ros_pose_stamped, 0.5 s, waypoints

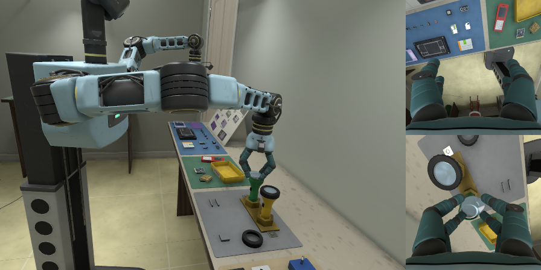R 564 -85 140, -1 0 -100, -98 22 1, 27, tips 19 -22 130, 19 21 131, -19 20 131, -19 -21 131. L 345 424 323, 0 0 -100, 0 -100 0, 112, tips 19 66 131, 19 -66 131, -19 -66 131, -19 66 131. Base. Camera 364 -744 467, 4 95 -31, 100 -2 7
right_pose: {position: {x: 0.5640, y: -0.0851, z: 0.1402}, orientation: {x: 0.624, y: -0.781, z: -0.005, w: 0.003}}
right_gripper: {position: 0.0268}
right_thumb: {thumb_x: 0.0187, thumb_y: -0.0223, thumb_z: 0.1303}
right_index: {index_x: 0.0186, index_y: 0.0207, index_z: 0.1306}
right_middle: {middle_x: -0.0186, middle_y: 0.0195, middle_z: 0.1309}
right_ring: {ring_x: -0.0186, ring_y: -0.0212, ring_z: 0.1309}
left_pose: {position: {x: 0.3451, y: 0.4238, z: 0.3235}, orientation: {x: 1.000, y: 0.000, z: -0.001, w: 0.000}}
left_gripper: {position: 0.1117}
left_thumb: {thumb_x: 0.0186, thumb_y: 0.0661, thumb_z: 0.1310}
left_index: {index_x: 0.0186, index_y: -0.0661, index_z: 0.1311}
left_middle: {middle_x: -0.0186, middle_y: -0.0661, middle_z: 0.1310}
left_ring: {ring_x: -0.0186, ring_y: 0.0661, ring_z: 0.1310}
base: {forward: 0.0000, left: 0.0000, turn_left: 0.000}

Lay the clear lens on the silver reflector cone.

right_pose: {position: {x: 0.5804, y: -0.0614, z: 0.1302}, orientation: {x: 0.626, y: -0.780, z: -0.001, w: -0.001}}
right_gripper: {position: 0.0228}
right_thumb: {thumb_x: 0.0187, thumb_y: -0.0205, thumb_z: 0.1308}
right_index: {index_x: 0.0186, index_y: 0.0187, index_z: 0.1309}
right_middle: {middle_x: -0.0186, middle_y: 0.0162, middle_z: 0.1299}
right_ring: {ring_x: -0.0186, ring_y: -0.0173, ring_z: 0.1296}
left_pose: {position: {x: 0.3446, y: 0.4234, z: 0.3237}, orientation: {x: 1.000, y: 0.000, z: 0.000, w: 0.000}}
base: {forward: -0.0002, left: 0.0001, turn_left: 0.000}
